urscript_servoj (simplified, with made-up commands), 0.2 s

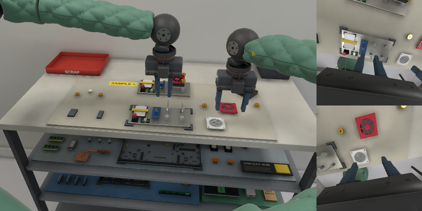R joints 117 60 -116 113 -79 83 -139, 706 -344 86, 0 0 -100, 15 -99 0, 70. L joints 109 16 -102 101 106 -80 89, 697 -127 111, 0 -1 -100, 14 -99 1, 26. Torso joints 483. Camera -12 -280 569, 79 19 -58, 24 -97 1
right: servoj([2.0428, 1.0447, -2.0213, 1.9707, -1.3794, 1.4493, -2.4270])
right: rq_move(93)
left: servoj([1.8978, 0.2867, -1.7755, 1.7573, 1.8513, -1.4006, 1.5580])
left: rq_move(194)
set_torso([0.483])

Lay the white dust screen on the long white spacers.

right: servoj([2.0044, 1.0093, -2.0252, 1.9982, -1.4016, 1.4001, -2.3652])
left: servoj([1.9007, 0.3732, -1.7881, 1.7897, 1.8434, -1.4114, 1.5048])
set_torso([0.484])
